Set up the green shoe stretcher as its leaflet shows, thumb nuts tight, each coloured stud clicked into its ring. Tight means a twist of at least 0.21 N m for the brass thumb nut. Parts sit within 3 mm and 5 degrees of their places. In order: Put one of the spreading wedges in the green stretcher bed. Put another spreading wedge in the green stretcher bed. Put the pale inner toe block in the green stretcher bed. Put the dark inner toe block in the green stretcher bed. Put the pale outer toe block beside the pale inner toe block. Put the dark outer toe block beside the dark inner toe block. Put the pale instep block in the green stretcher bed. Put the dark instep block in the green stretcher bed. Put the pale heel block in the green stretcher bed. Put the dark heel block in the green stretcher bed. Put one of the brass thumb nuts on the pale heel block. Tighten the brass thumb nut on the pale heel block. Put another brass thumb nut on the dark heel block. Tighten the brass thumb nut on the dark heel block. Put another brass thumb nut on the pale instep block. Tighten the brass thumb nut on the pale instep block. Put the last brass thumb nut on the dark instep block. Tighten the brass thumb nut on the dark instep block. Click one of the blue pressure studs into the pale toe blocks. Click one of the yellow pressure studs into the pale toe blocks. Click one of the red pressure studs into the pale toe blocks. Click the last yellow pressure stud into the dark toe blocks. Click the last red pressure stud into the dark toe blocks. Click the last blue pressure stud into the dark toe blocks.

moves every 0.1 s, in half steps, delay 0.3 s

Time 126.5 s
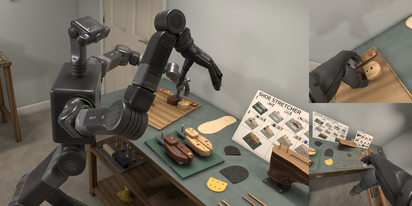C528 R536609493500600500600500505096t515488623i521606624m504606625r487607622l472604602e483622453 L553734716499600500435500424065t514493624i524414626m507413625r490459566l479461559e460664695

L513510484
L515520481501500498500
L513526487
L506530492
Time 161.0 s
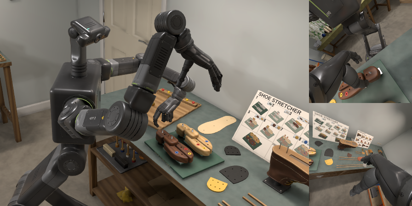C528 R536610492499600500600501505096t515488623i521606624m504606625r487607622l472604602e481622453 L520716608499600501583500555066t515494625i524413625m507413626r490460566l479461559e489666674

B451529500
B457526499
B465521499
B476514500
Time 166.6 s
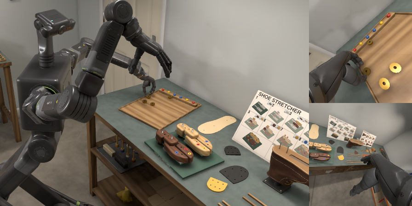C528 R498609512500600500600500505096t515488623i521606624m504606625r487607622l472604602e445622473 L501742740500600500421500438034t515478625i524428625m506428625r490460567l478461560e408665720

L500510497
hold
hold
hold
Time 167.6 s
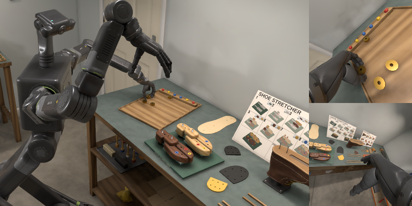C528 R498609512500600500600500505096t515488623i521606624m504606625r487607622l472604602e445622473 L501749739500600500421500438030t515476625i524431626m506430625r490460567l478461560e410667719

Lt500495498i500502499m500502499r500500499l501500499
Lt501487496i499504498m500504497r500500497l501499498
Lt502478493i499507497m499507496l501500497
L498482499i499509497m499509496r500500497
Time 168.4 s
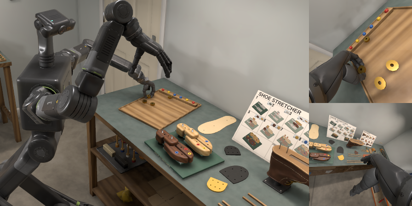C528 R498609512500600500600500505096t515488623i521606624m504606625r487607622l472604602e445622473 L501747739500600500421500438021t515471624i524434625m506435625r490460563l479461557e410667719

L524390435500492500500
L534412410500490500500r500499497l500500498
L542438390500488500500e553490489
L548462377500488500500l500500498e572496481
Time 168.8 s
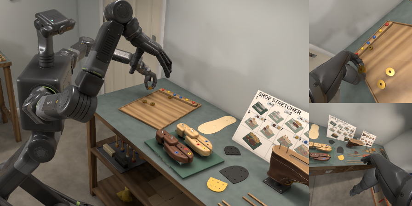C528 R498609512500600500600500505096t515488623i521606624m504606625r487607622l472604602e445622473 L503728734500600500423500437021t515471624i524434625m506435625r491460560l479460554e406663720

L549480372500486500500
L550492371500486500500r499499499l500499499
L549498370500486500500
L549498372500486500500
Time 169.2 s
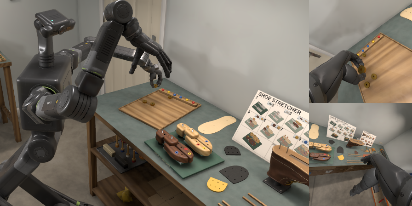C528 R498609512500600500600500505096t515488623i521606624m504606625r487607622l472604602e445622473 L513716709500600500429500430021t515471624i524434625m506435625r491459557l479460552e420662717

L549498372500486500500r500499499l500499499e601504435
L547498371500486500500e597504427
L547496371500486500500e596502416
L547498371500486500500e591506406
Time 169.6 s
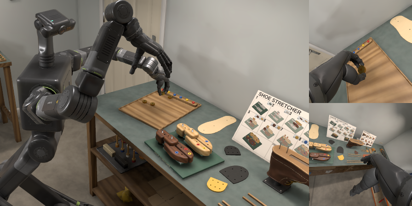C528 R499609512500600500600500505096t515488623i521606624m504606625r487607622l472604602e445622473 L522717687500600500436500424021t515471624i524434625m506435625r490458557l479459551e434664710

L549496372500486500500e586504397
L549496372500488500500e579504386
L548496374498488499500e570504379
L545500377500488497500e561502374
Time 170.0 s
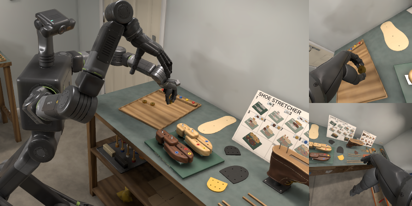C528 R499609512500600500600500505096t515488623i521606624m504606625r487607622l472604602e445622472 L532717661500600500443500418021t515471624i524434625m506435625r490458556l478458551e454665693

L541508386501488498500
L532520413500490500500
L520536447498494499500
L508538478
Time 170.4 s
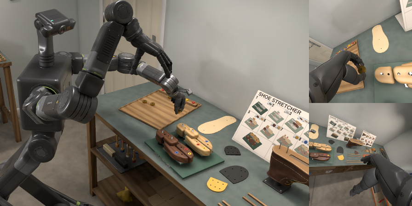C528 R499610512500600500600500505096t515488623i521606624m504606625r487607622l472604602e445622472 L543717633500600500452500412021t515471624i524434625m506435625r490458556l478458551e470666663

L501520496
L499504502
hold
L497498500500500500500
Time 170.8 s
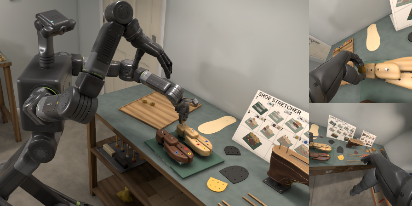C528 R499609512500600500600500505096t515488623i521606624m504606625r487607622l472604602e445622473 L545723626500600500454500411021t515471624i524434625m506435625r490458556l478458551e472669654

hold
L502502504501498498500
L508504506501498496500
hold
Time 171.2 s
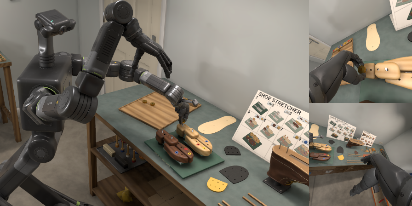C528 R498609512500600500600500505096t515488623i521606624m504606625r487607622l472604602e445622473 L545724626500600500454500411021t515471624i524434625m506435625r490458556l478458551e472669654

hold
L497500503
L497504503500498500500
L497506503
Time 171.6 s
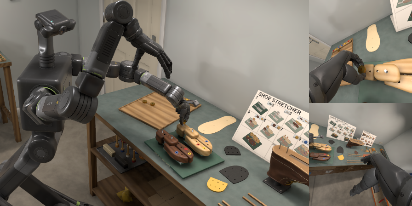C528 R499609512500600500600500505096t515488623i521606624m504606625r487607622l472604602e445622473 L547725626502600500455501411021t515471624i524434625m506435625r490458556l478458551e472670653

L497504500
L499504502
L499504502
Lt501482495i498511497m500507498r500499500
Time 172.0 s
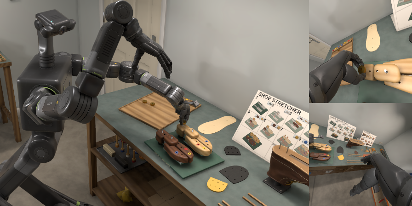C528 R499609512500600500600500505096t515488623i521606624m504606625r487607622l472604602e445622473 L547726626502600500456501410021t515471624i524434625m506435625r490458556l478458551e472670653

hold
hold
hold
L496494505497500497500
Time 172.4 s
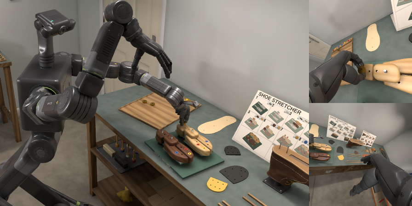C528 R498609512500600500600500505096t515488623i521606624m504606625r487607622l472604602e445622473 L547726626502600500456501410021t515471624i524434625m506435625r490457556l478458551e472671652

L495488506495500496500
hold
hold
L497498500
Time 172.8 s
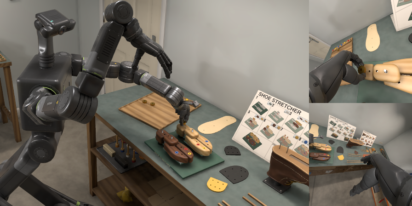C528 R499610512500600500600500505096t515488623i521606624m504606625r487607622l472604602e445622473 L547726626503600499456501410021t514471624i523434625m506435625r490457556l478458551e472671653

L497502500
L497504500
L497504503
hold
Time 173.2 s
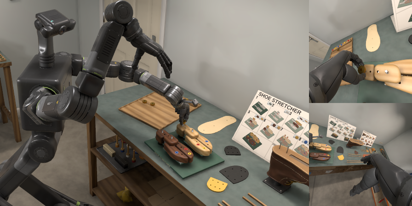C528 R499609512500600500600500505096t515488623i521606624m504606625r487607622l472604602e445622473 L547725627504600499456500410021t514471624i523434625m506435625r490457556l478458551e472670655

L497500500
L498498499
L500498500
hold
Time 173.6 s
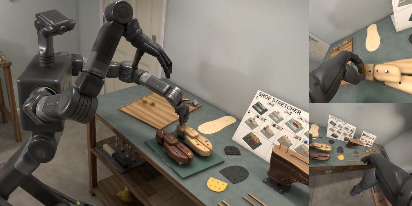C528 R499609512500600500600500505096t515488623i521606624m504606625r487607622l472604602e445622473 L547726627504600499456500410021t514471624i523434625m506435625r490457556l478458551e472671655

L500498503
L499498504
L496498505
L496500502
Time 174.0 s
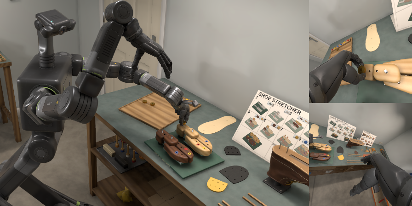C528 R499609512500600500600500505096t515488623i521606624m504606625r487607622l472604602e445622473 L547726626503600499456500410021t514471624i523434625m506434625r490457556l478458551e472671654

hold
L497500500
hold
hold
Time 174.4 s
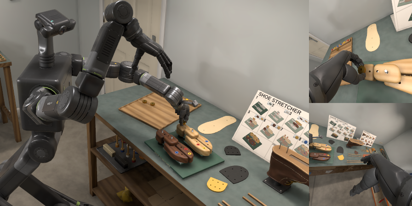C528 R499609512500600500600500505096t515488623i521606624m504606625r487607622l472604602e445622473 L547727627503600499456500410021t514471624i523434625m506434625r490457556l478458551e472671654

hold
Lt503482494m500508497
L497498503
hold
hold
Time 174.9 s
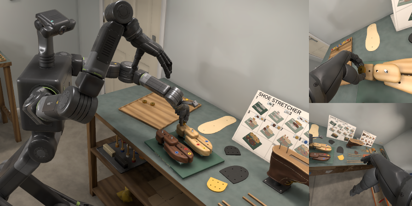C528 R499609512500600500600500505096t515488623i521606624m504606625r487607622l472604602e445622473 L547727626504600499456500410021t514471624i523434625m506434625r490457556l478458551e472671654

hold
L499498502502500501500
L500500500505500504500
L500504500
L497504500502504501500
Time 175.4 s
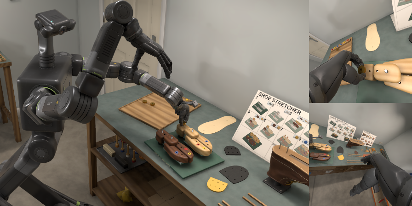C528 R499609512500600500600500505096t515488623i521606624m504606625r487607622l472604602e445622473 L547727627504600499456500410021t515471624i523434625m506435625r490457556l478458551e472672654

L497504503500530500500e494496533
L497500503500556500500
L497498503500572500500
L496498502500576500500
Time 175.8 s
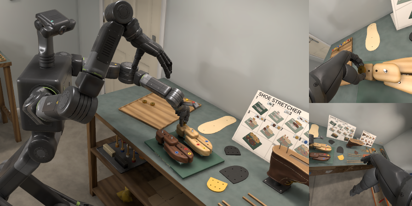C528 R499609512500600500600500505096t515488623i521606624m504606625r487607622l472604602e445622473 L547728626502600501454501411021t515471624i523434625m506435625r490457556l478458551e472672655

L496498502499576502500e475492572
L496498502499572502500
L496498502498546499500
L497498500498520499500
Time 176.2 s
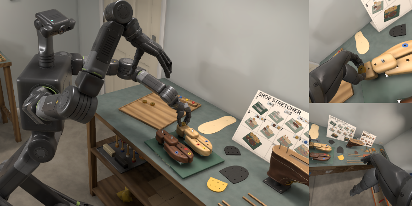C528 R498609512500600500600500505096t515488623i521606624m504606625r487607622l472604602e445622472 L547728627502600500422501438021t516471624i523434625m506435625r490457556l478458551e469671666

hold
hold
hold
Lt500491498i499506498m500504499
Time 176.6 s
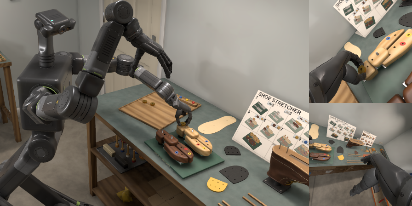C528 R499609512500600500600500505096t515488623i521606624m504606625r487607622l472604602e445622472 L547728627502600499405501468021t516471624i523434625m506435625r490457556l478458551e465670675

Lt501500500i500501500m500501500
Lt500501500i500499500m500499500
Lt500501500i500498500m500498500
Lt500502500i500498500m500498500
Lt500503500i500498500m500497500
Lt500505500i500496500m500495500r500502504l500501503
Lt499504500i500497500r500501503
Lm500498500r500502507l501502506
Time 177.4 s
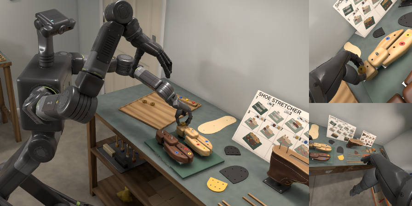C528 R499609512500600500600500505096t515488623i521606624m504606625r487607622l472604602e445622472 L546728627501600499405501468026t516473624i523431625m506432625r490457556l478458551e465670675

Ll500501503
L502496504t500501500r500500504
L512494507502500501500r500500502l500500502
L516492515503494503500r500500502
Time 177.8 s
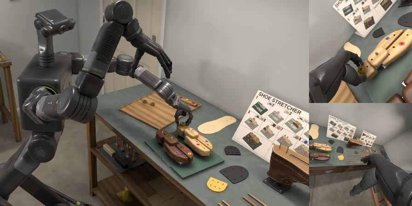C528 R499609512500600500600500505096t515488623i521606624m504606625r487607622l472604602e445622472 L546728627501600499405501468034t515477624i524428626m506428625r490458560l478460554e465670675

L513494526502482501500
L508496532500472500500r500500502l500500502
L506498533500468500500r500501501
L510500529500466500500t499492499
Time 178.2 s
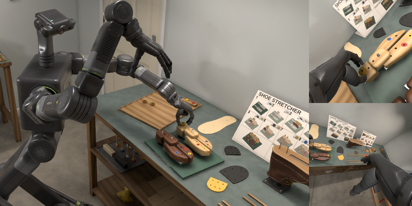C528 R498609512500600500600500505096t515488623i521606624m504606625r487607622l472604602e445622472 L548728628500600500406500467037t515480624i524428626m506428625r490459564l478460557e466670673

L514500521500466500500t500490499l501501501
L517498508501468498500t502489499e517494460
L518496499501468498500t504490499
L517496488500466497500t506492500
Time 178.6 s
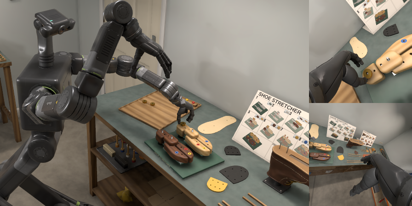C528 R498609512500600500600500505096t515488623i521606624m504606625r487607622l472604602e445622472 L550728634500600500416500446041t512484625i524428626m506428625r490460566l478460559e468670669

L514498480498466499500t508496500
L504498475500468500500t508501501
L496500476500468500500t507505501
L487500482500468500500t504508502
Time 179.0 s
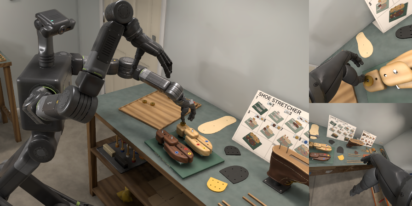C528 R499609512500600500600500505096t515488623i521606624m504606625r487607622l472604602e445622473 L553728635500600500428500431029t510472623i524428626m506428625r490460566l479461560e470670662

L477500487500466500500t502510502
L472500493500474500500t499511502
L468500498500486500500t496512501
L468500508t494510501
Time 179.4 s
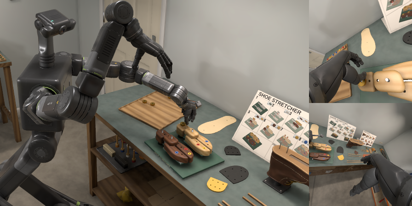C528 R499610512500600500600500504096t515488623i521606624m504606625r487607622l472604602e445622472 L554728630500600500444500417026t520469623i524428626m506428625r490460566l479461560e472670652

L469500519t491507500
L476500527t491502500
L485500531t491497499
L499500530t494494499
